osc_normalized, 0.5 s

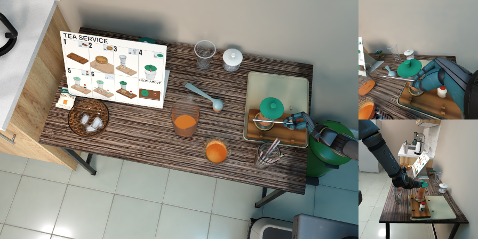R 487 264 186, -9 80 -59, 99 2 -11, 0, tips 13 32 104, 13 49 105, 6 37 56. Base. Camera -28 551 1363, 36 8 -93, 20 -98 -1

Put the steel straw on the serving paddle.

[0.037, -0.069, -0.582, -0.001, -0.109, 0.039, 0.99, 0.005, 0.006, -0.005, 0.001, 0.005, -0.002, 0.000, 0.000, 0.007, 0.000, 0.000, 0.000]
